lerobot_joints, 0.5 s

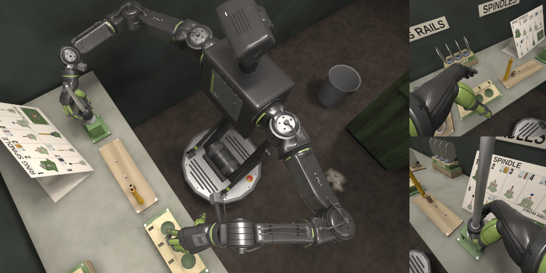R joints 71 69 -73 79 121 -56 -13, 525 -347 961, -15 48 -87, 95 32 2, 39, tips 15 18 124, 24 72 125, 6 73 125, -10 43 56, -22 41 51. L joints 86 77 -68 111 101 -63 32, 457 266 1090, -8 -43 -90, -98 18 0, 96, tips 15 12 123, 21 -106 124, 4 -106 125, -13 -107 122, -28 -104 102. Torso joints 414. Base. Camera 513 366 2005, -28 -30 -91, -80 60 5
{"right_j1.pos": 71.3, "right_j2.pos": 69.3, "right_j3.pos": -73.5, "right_j4.pos": 78.6, "right_j5.pos": 121.3, "right_j6.pos": -55.9, "right_j7.pos": -12.9, "right_grip.pos": 41, "right_thumb_x.pos": 15.3, "right_thumb_y.pos": 18.0, "right_thumb_z.pos": 124.3, "right_index_x.pos": 24.1, "right_index_y.pos": 71.7, "right_index_z.pos": 125.4, "right_middle_x.pos": 6.4, "right_middle_y.pos": 72.5, "right_middle_z.pos": 124.9, "right_ring_x.pos": -9.8, "right_ring_y.pos": 42.9, "right_ring_z.pos": 55.7, "right_little_x.pos": -21.7, "right_little_y.pos": 41.5, "right_little_z.pos": 51.3, "left_j1.pos": 86.0, "left_j2.pos": 77.2, "left_j3.pos": -68.4, "left_j4.pos": 110.9, "left_j5.pos": 100.6, "left_j6.pos": -62.9, "left_j7.pos": 32.1, "left_grip.pos": 100, "left_thumb_x.pos": 15.1, "left_thumb_y.pos": 12.0, "left_thumb_z.pos": 123.1, "left_index_x.pos": 21.1, "left_index_y.pos": -105.7, "left_index_z.pos": 124.2, "left_middle_x.pos": 4.0, "left_middle_y.pos": -106.2, "left_middle_z.pos": 125.3, "left_ring_x.pos": -12.5, "left_ring_y.pos": -106.9, "left_ring_z.pos": 121.5, "left_little_x.pos": -28.1, "left_little_y.pos": -104.4, "left_little_z.pos": 102.2, "t1.pos": 414.0, "forward.pos": 0.0, "left.pos": 0.0, "turn_left.pos": 0.0}

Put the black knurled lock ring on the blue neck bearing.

{"right_j1.pos": 68.2, "right_j2.pos": 68.7, "right_j3.pos": -73.3, "right_j4.pos": 77.6, "right_j5.pos": 122.0, "right_j6.pos": -53.7, "right_j7.pos": -15.4, "right_grip.pos": 25, "right_thumb_x.pos": 16.5, "right_thumb_y.pos": 35.9, "right_thumb_z.pos": 120.5, "right_index_x.pos": 22.8, "right_index_y.pos": 63.0, "right_index_z.pos": 124.1, "right_middle_x.pos": 6.2, "right_middle_y.pos": 64.9, "right_middle_z.pos": 122.7, "right_ring_x.pos": -10.0, "right_ring_y.pos": 42.8, "right_ring_z.pos": 55.7, "right_little_x.pos": -21.1, "right_little_y.pos": 40.6, "right_little_z.pos": 52.1, "left_j1.pos": 86.0, "left_j2.pos": 77.2, "left_j3.pos": -68.4, "left_j4.pos": 110.9, "left_j5.pos": 100.6, "left_j6.pos": -62.9, "left_j7.pos": 32.1, "left_grip.pos": 100, "left_thumb_x.pos": 15.1, "left_thumb_y.pos": 12.0, "left_thumb_z.pos": 123.1, "left_index_x.pos": 21.1, "left_index_y.pos": -105.7, "left_index_z.pos": 124.2, "left_middle_x.pos": 4.0, "left_middle_y.pos": -106.2, "left_middle_z.pos": 125.3, "left_ring_x.pos": -12.5, "left_ring_y.pos": -106.9, "left_ring_z.pos": 121.5, "left_little_x.pos": -28.1, "left_little_y.pos": -104.4, "left_little_z.pos": 102.2, "t1.pos": 414.0, "forward.pos": 0.0, "left.pos": 0.0, "turn_left.pos": 0.0}
